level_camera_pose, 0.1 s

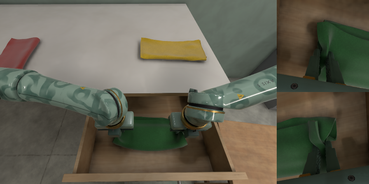R 154 463 158, 0 100 7, 100 0 1, 11. L -70 464 162, 0 100 9, 100 0 1, 13. Base. Head 0 54. Camera 1163, 0 81 58, 100 0 0
R538616289500600507600500501011 L483616290500600509600500501013 B500500500 E500500

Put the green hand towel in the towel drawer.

R539618290500600508600499501006 L482618290500600509600500501008 E500501
